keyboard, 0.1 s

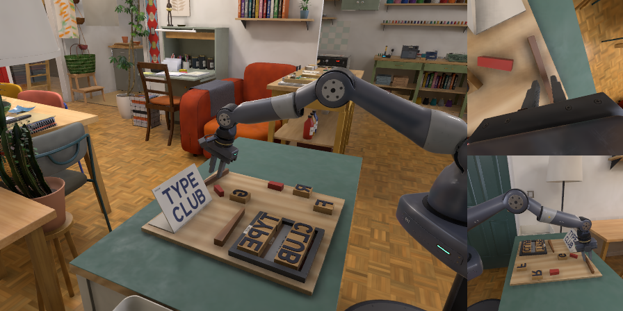R -55 487 1003, -21 97 15, -79 -26 56, 25. Base. Camera 540, 1 39 92, 100 -2 0

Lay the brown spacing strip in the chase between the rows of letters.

> a1 f4 w1
